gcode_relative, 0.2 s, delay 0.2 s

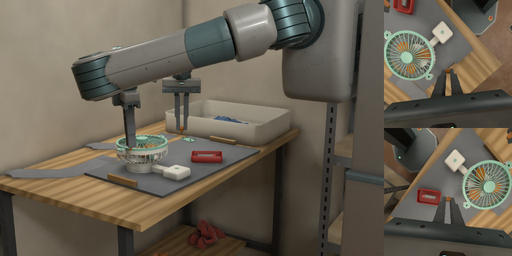R 571 -77 142, -3 5 -100, 85 53 0, 13. L 584 175 142, -3 -4 -100, -81 59 0, 13. Base. Camera -400 1298 569, 54 -80 -25, -83 -56 0

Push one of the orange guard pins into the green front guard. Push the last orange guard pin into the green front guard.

T1 G91 G1 X23.4 Y5.3 Z2.4 A9.7 B2.5 C-10.4 S0.4
T2 G91 G1 X22.8 Y-7.4 Z1.6 A-9.3 B2.8 C10.0 S0.5
